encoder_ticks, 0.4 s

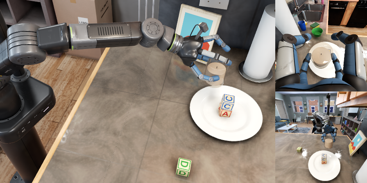R joints -4 44 47 66 90 -27 20, 743 386 212, 87 35 -35, 4 -75 -66, 82, tips 0 -47 146, 47 0 146, 4 51 147, -51 -4 147. Camera 868 -344 824, -35 58 -74, 86 52 0
2000,2546,2586,2797,3070,1739,2278,82,0,-47,146,47,0,146,4,51,147,-51,-4,147

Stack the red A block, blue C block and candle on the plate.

1979,2707,2647,2568,3184,1745,1999,67,0,-47,146,47,0,146,-20,9,131,-9,20,131
